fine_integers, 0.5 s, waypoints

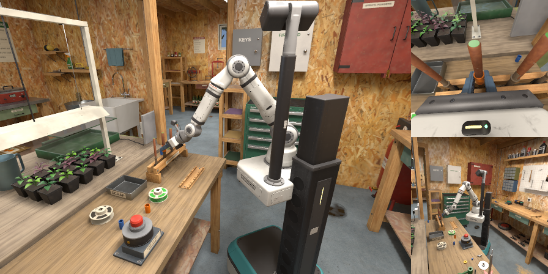R 378 545 926, 57 60 -56, 72 -69 0, 21. Base. Camera -722 744 1401, 87 -36 -35, -38 -92 -1
37804,54489,92586,-22917,-9824,-12123,2081,0,0,0

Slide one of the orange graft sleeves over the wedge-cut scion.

37708,54403,92470,-22947,-9789,-12013,4381,5,0,0
